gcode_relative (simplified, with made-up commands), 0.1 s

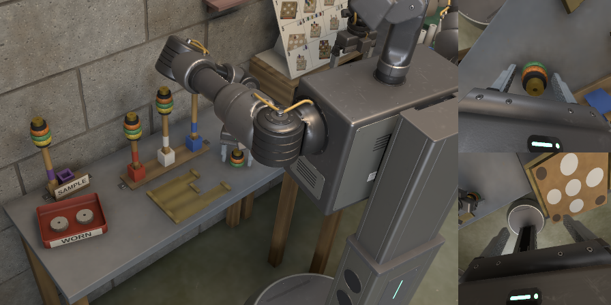R 358 -199 1046, 0 0 -100, 0 -100 0, 110. L 435 108 735, 0 0 -100, 65 76 0, 72. Base. Camera -554 767 1850, 62 -39 -68, -49 -87 6

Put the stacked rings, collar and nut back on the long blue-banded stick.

T2 G91 G1 X0.0 Y0.0 Z0.0 A0.0 B0.0 C0.0 S43.3
